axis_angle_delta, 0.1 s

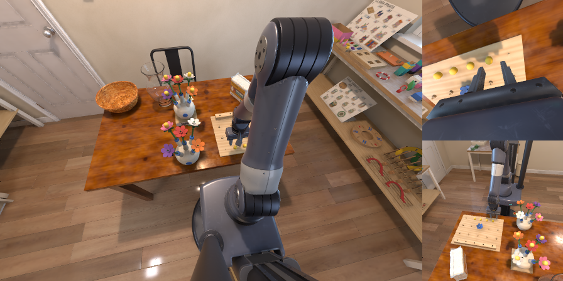R 365 -34 77, -1 -1 -100, -5 100 -1, 37. Base. Head -8 60. Camera 7 145 745, 50 -7 -86, -13 -99 0

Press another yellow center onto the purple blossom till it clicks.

position: -0.1 -1.2 -1.4; rotation: -0.17 -0.99 0.00 0.5
